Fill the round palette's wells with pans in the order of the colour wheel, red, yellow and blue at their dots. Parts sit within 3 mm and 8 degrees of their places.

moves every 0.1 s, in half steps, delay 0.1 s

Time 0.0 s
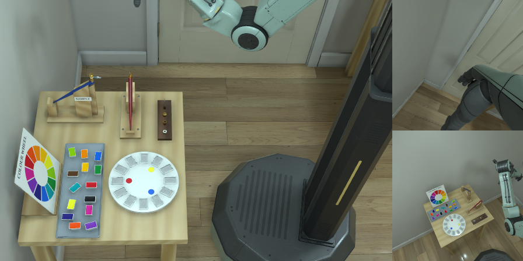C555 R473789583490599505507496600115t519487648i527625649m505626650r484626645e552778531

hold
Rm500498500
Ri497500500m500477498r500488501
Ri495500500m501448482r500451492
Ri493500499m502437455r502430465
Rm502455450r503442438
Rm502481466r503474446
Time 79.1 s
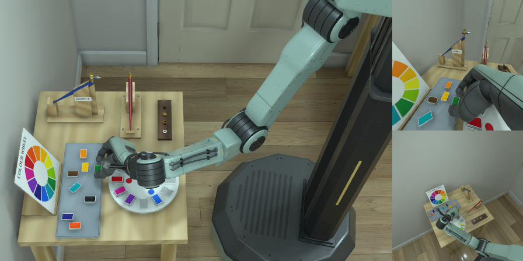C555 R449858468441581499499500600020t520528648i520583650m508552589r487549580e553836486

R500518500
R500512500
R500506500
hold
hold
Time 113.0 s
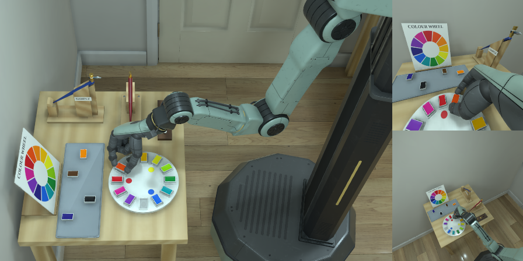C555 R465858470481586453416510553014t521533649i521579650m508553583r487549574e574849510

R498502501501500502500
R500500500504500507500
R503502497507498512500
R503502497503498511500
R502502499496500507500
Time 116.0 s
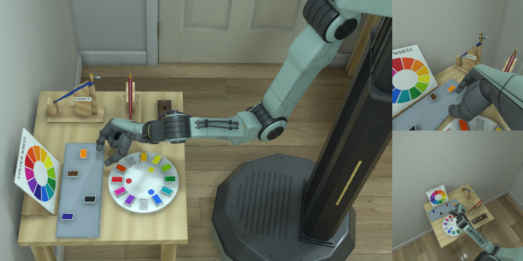C555 R452853475444576468452502588021t520528649i520585650m508552589r487548579e571848505

R463502513501538502500
R464504511501536502500
R469508508502536501500
R476512506500536500500
R482510503500528500500
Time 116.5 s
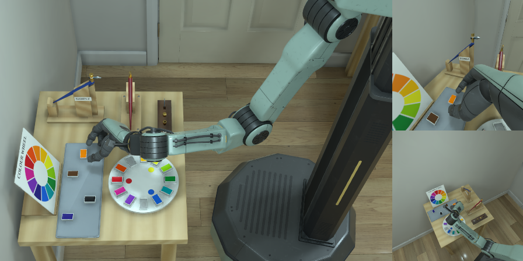C555 R442854479435576490485500599021t520528649i520585650m508552589r487548579e558842496

R489508503502518501500
R496504501500510500500
hold
hold
hold
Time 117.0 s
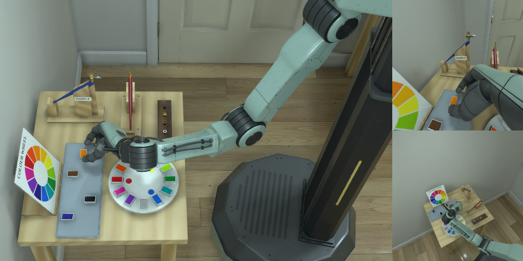C555 R440856480435576498498500600021t520528649i520585650m508552589r487548579e553838492

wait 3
R492510506
R484520512
R487522509
R495522505
R499518502
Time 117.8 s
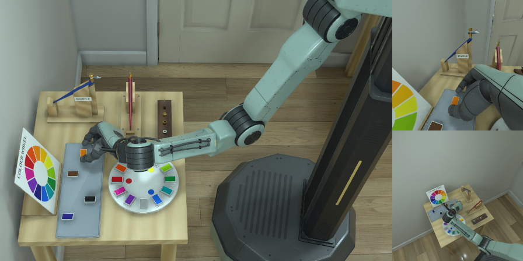C555 R437859481435576498497500600021t520528649i520585650m508552589r487548579e552838493

R502512501
R500506500
R500502500
Rt499500500
hold
Rt499502500i500496500
Rt499506500i500493500
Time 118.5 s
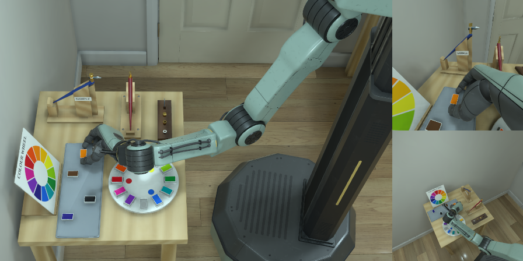C555 R437862481435576498497500600021t520528649i520585650m508552589r487548579e552838493

hold
Rt499506500i501493500
Rt499502499i500496499
Rt500504498i501494498m500500498r500500498
Rm500500496r500500497
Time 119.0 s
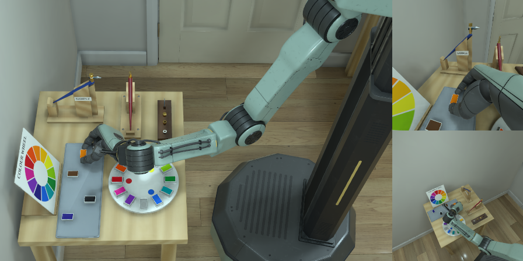C555 R437862481435576498497501600014t520532649i520578651m508552589r487548579e552838493

R500494500r500500496
R500484500t499505499i500497499m500500496
R500476500m500500497r500501497
R502474501502498501500
R513472499501492498500
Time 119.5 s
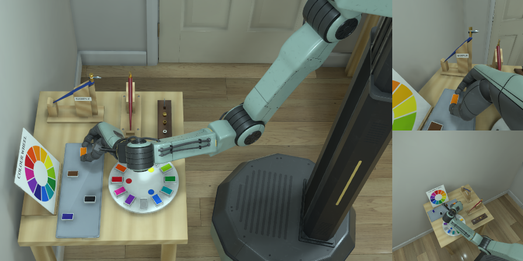C555 R437858481435576498497500600014t520532648i520578650m508553584r487549574e552838493

R528472497497484495500
R549476497496476493500
R569484496497472489500
R588492491497470489500
R596500489497468489500
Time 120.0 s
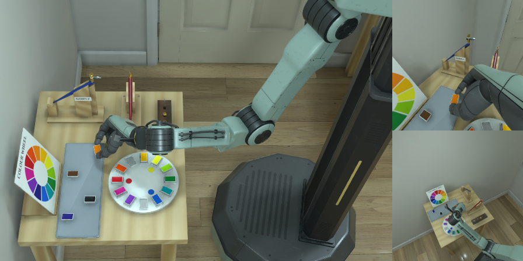C555 R451852480442580484478503597014t519532648i520578650m508553583r487549573e560843498

R588508491495468488500
R571512492494470490500t501504500m500500499
R551514495496476491500
R532512496498484493500
R513506497499492496500
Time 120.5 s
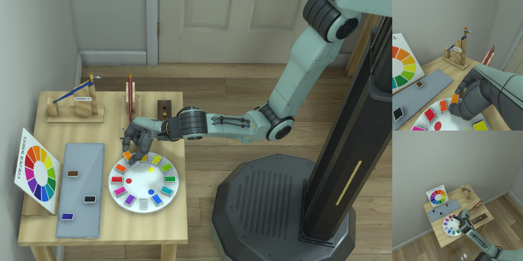C555 R471855477455583467454510588014t520532649i520578650m508553583r487549573e577850507

R502502499
hold
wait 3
Rt501505499
hold
hold
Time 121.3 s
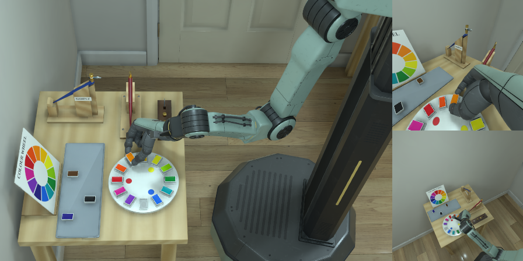C555 R472855477457584466452511587014t520532649i520578650m508553582r487549573e578850508

R502508501
R501516502
R499516502
R500510500
R499504502
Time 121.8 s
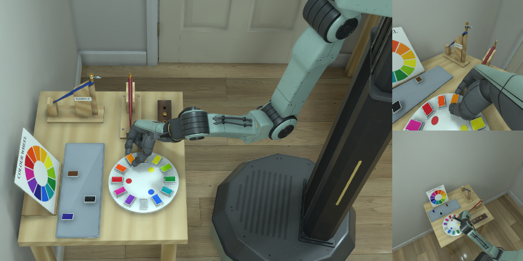C555 R472858477457584466452511587014t520532649i520578650m508553582r487549573e580851509

R499502502501498502500
R500502500509498507500
R501502496512498508500
R501502496508498508500
R501502498500500508500
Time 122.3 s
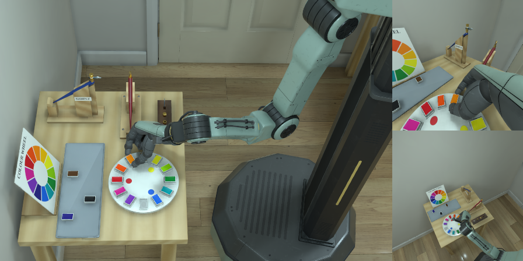C555 R472859477455584470451504587014t520532649i520578650m508553582r487549573e582851509

R503504503492500514500
R505506505486500519500
R505506504490500514500
hold
R498500499499500502500
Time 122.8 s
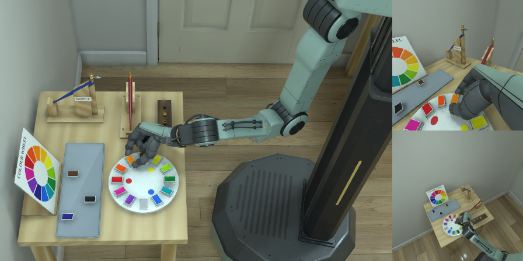C555 R472860477445576465450503586014t520532649i520578650m508553582r487549573e589852513

hold
hold
hold
R500500500499500502500t501503500i500497500
Rt500501500i500499500
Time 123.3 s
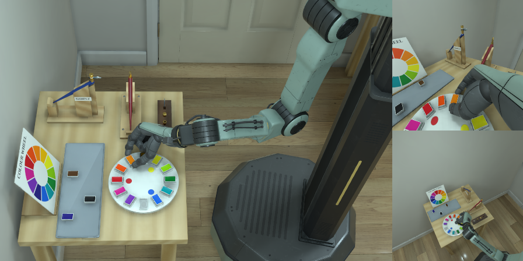C555 R472860477444575465450503586014t520532649i520578650m508553582r487549573e589852514

R502500501499500502500t500499500i500501500
hold
R500498500t500499500i500501500
Rt500499500i500501500
R500492500t500497500i499503500
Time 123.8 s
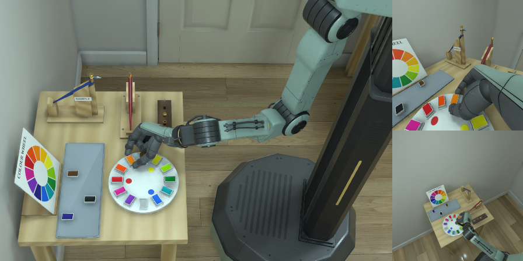C555 R472859477443575465450503586016t520531649i520580650m508553582r487549573e590852514

R500486500t500498500m500500502r500500502
R500480500m500499504r500499504
R499476498i500501500m500499504r500499505
R492478490500504500500m500500503
R483486479500508500500m500500503r500500502
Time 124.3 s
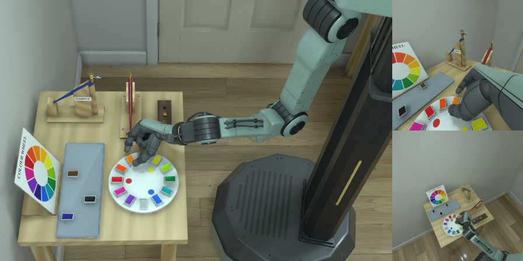C555 R472855477443574465450503586019t520529649i520583650m508551586r487549577e588852513

R471492463501512498500
R460494450503514497500m500501502r500500501
R452496435502514499500
R444498426501514498500
R440498423501514498500
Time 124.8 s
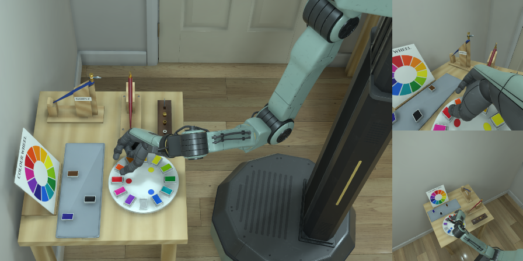C555 R463853466441575472460502592020t520529649i520583650m508552589r487548579e575848501

R442498426502514499500
R443498428502514499500
R447498429501514498500
R453500437501512498500
R457500445501510498500
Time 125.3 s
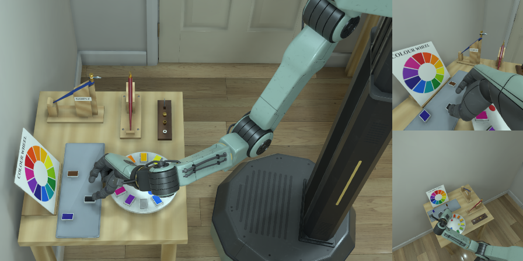C555 R448853447439577481472501596020t520528649i520583650m508552589r487548580e555835481

R460502450501510498500
R465504455501508498500
R469508460501508498500
R474510466501508498500
R478508473500508500500
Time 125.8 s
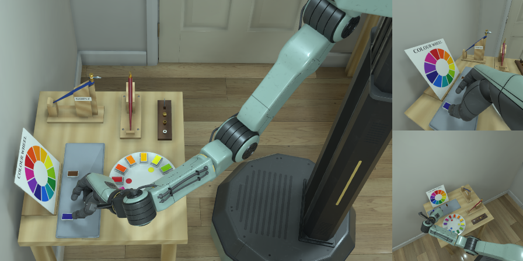C555 R436854432438578489483500599020t520528649i520583650m508552589r487548580e543818467

R484506481500506500500
R492502490
hold
hold
hold
